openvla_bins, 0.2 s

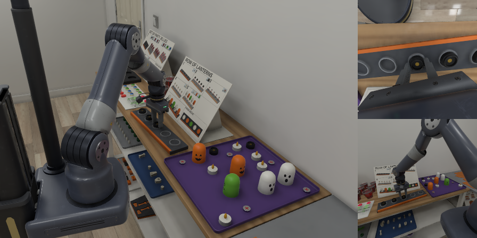R -100 19 1404, -2 87 48, -66 -37 65, 37. Base. Camera 738, 2 -87 -48

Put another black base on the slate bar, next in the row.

128 128 128 128 128 128 110 128 128 128
